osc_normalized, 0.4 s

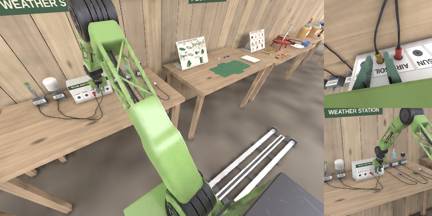R 989 98 61, 34 0 -94, 0 100 0, 30. Base. Camera 9 150 670, 62 -40 -68, -54 -84 0

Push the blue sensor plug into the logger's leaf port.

[-0.139, -0.260, 0.123, -0.001, -0.004, -0.028, 0.42, 0.000, 0.000, 0.000]
